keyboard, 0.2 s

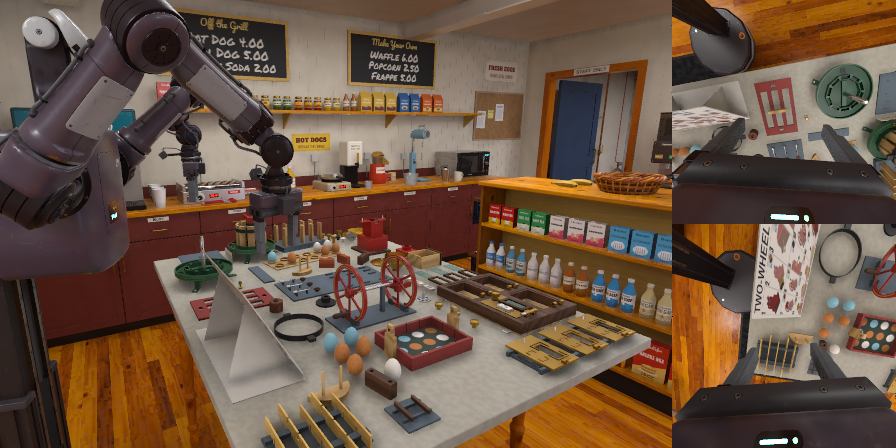R -134 245 887, -4 100 6, 71 -1 71, 74. L -496 218 1421, 0 100 0, -25 0 97, 110. Base. Camera 621, 0 22 98, 100 1 0

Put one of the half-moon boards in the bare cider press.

R> d17 f28 s3 i2 q21 l1
